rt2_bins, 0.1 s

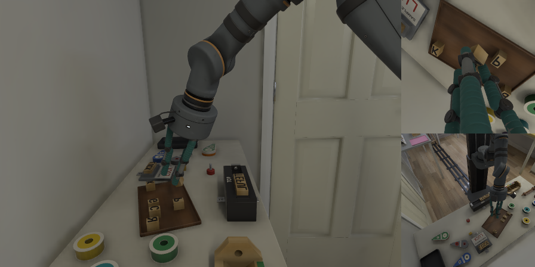R 666 -194 80, 39 -17 -91, -92 -17 -36, 30. Base. Camera 459 311 320, 24 -94 -25, -97 -24 -4

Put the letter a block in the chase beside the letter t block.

0 123 127 129 128 137 140 205 128 128 128
